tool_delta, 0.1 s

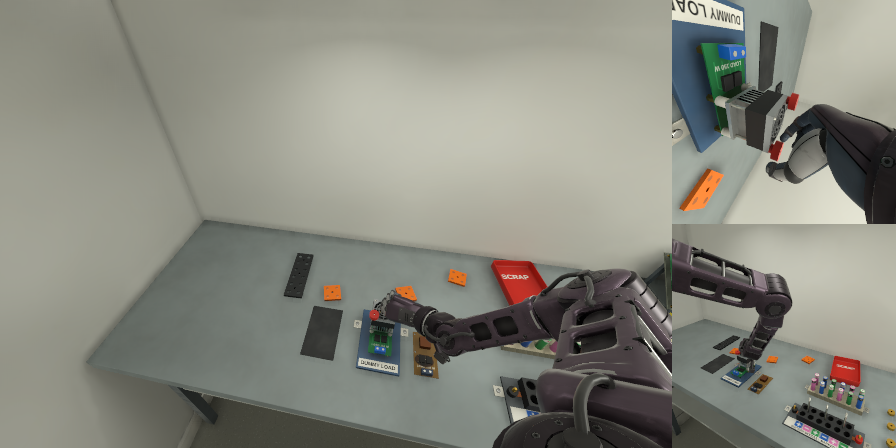R 153 651 430, 6 53 84, -100 -1 8, 21, tips 13 16 104, 13 62 105, 6 37 62, -8 34 55, -18 34 49. Base. Camera 759, 0 66 75, 100 0 0

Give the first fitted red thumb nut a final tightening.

R501497501480501486497t500504500i500496500m500500500r500500500l501499502 B500500500
